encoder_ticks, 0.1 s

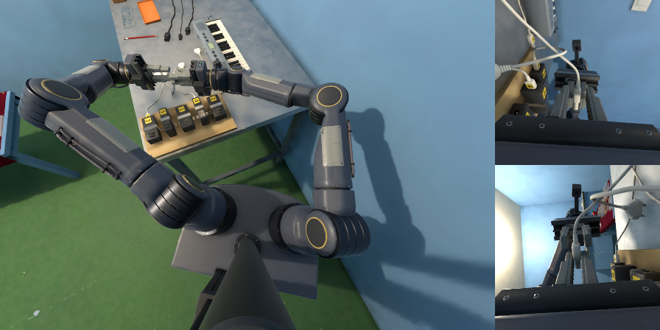R joints -12 83 52 63 35 32 -21, 464 358 136, -16 99 0, 0 0 -100, 11. L joints 57 48 26 61 44 106 -27, 484 388 136, 16 -99 0, 0 0 100, 26. Torso joints 384. Camera 28 13 571, 35 7 -93, 19 -98 0
1911,2995,2642,2768,2451,2413,1814,11,2698,2594,2338,2747,2549,3254,1740,26,384

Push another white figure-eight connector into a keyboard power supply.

1911,2995,2642,2768,2451,2413,1814,0,2691,2579,2341,2786,2552,3226,1728,26,384
